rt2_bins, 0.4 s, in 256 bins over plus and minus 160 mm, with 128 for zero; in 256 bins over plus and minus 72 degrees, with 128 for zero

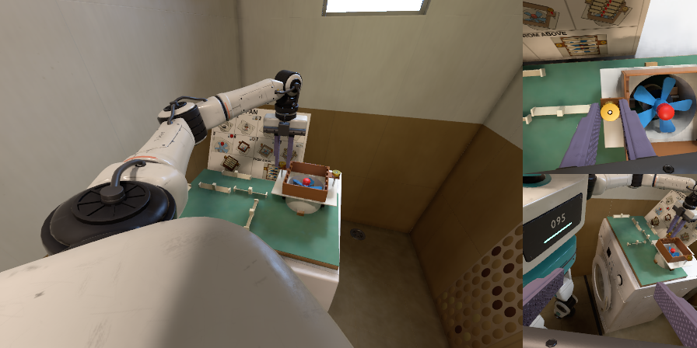R 335 -119 442, -26 77 -58, 92 38 8, 128. L 447 570 157, 0 0 -100, 78 -63 0, 27. Base. Head 63 36. Camera 111 78 536, 37 72 -58, 89 -46 0

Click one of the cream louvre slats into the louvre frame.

0 128 128 128 128 128 128 0 128 128 130 128 128 128 177 128 128 128 128 128
